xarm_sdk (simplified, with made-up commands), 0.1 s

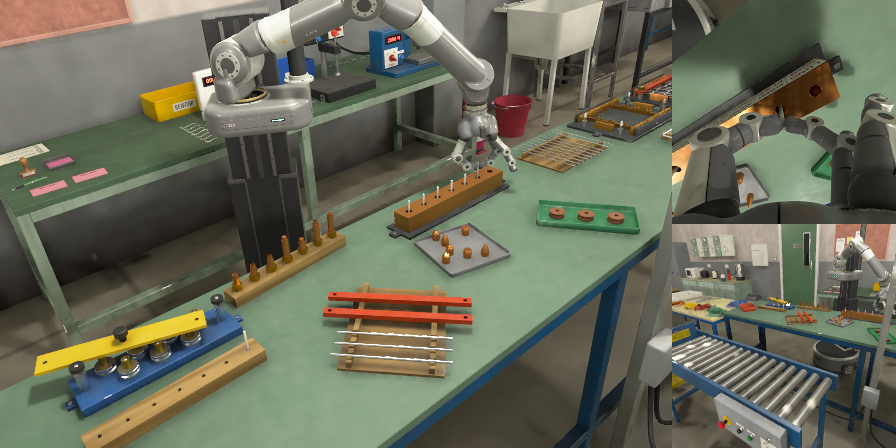R 108 665 88, -1 8 -100, -1 100 8, 0, tips 0 -14 157, 30 108 170, 0 9 160, -30 95 176. Base. Camera 1590 191 801, -87 2 -50, 7 99 -9
arm.set_servo_cartesian([108.4, 665.3, 87.6, 175.7, -0.3, -179.4])
arm.set_gripper_position(0)
arm.move_thumb(0.0, -13.7, 157.2)
arm.move_index(30.3, 108.2, 170.2)
arm.move_middle(0.0, 9.4, 159.6)
arm.move_ring(-30.3, 95.1, 176.0)
base.move(0.0, 0.0, 0.0)

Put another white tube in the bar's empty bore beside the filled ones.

arm.set_servo_cartesian([109.1, 665.0, 76.3, 175.6, -0.3, -179.4])
arm.move_thumb(0.0, -8.9, 155.0)
arm.move_index(30.3, 108.8, 169.9)
arm.move_middle(0.0, 1.8, 154.9)
arm.move_ring(-30.3, 95.5, 175.8)
